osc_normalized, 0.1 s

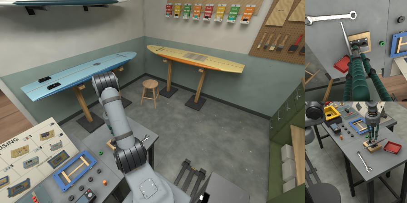R 528 -202 107, 0 0 -100, -50 87 1, 30. Base. Camera -9 100 853, 46 -63 -63, -81 -59 0

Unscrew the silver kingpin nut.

[0.005, 0.001, -0.008, 0.000, 0.000, 0.000, 0.54, 0.000, 0.000, 0.000]
